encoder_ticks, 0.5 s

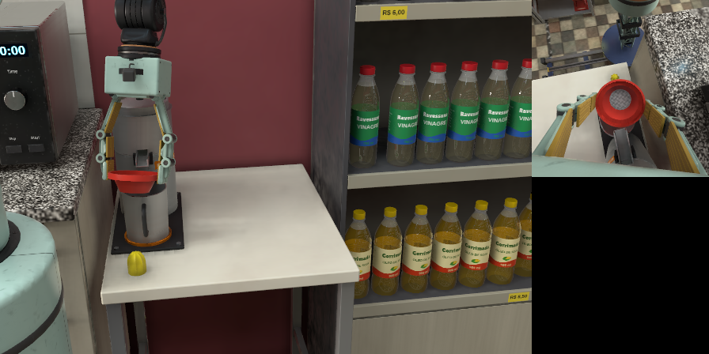R joints 21 44 117 -1 38 0, 568 -207 180, -29 11 -95, 34 94 0, 110. Torso joints 165. Camera -703 -308 703, 91 -13 -40, -14 -99 -1
2285,2547,3376,2041,2475,2044,110,165

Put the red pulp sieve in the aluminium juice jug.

2286,2538,3407,2046,2352,2039,101,165
